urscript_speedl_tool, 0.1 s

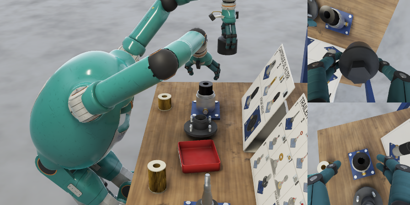R 171 690 1567, 17 84 52, 95 1 -32, 85, tips 0 -52 145, 12 50 147, -12 50 147. L 288 614 1719, -1 100 0, -13 0 99, 76, tips 0 48 145, 12 -44 147, -12 -45 146. Base. Camera 870, -2 46 89, 100 5 0

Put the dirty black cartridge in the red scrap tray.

speedl(in_tool([0.006, 0.001, 0.008, 0.00, 0.02, 0.07]), a=5) # right
rq_move(82) # right
set_thumb([0.000, 0.000, 0.000]) # right
set_index([0.000, 0.000, 0.000]) # right
set_middle([0.000, 0.000, 0.000]) # right
speedl(in_tool([-0.012, 0.010, -0.005, 0.00, 0.00, 0.00]), a=5) # left
rq_move(133) # left
set_thumb([0.000, 0.000, 0.000]) # left
set_index([0.000, 0.000, 0.000]) # left
set_middle([0.000, 0.000, 0.000]) # left
set_base([0.000, 0.000, 0.00])
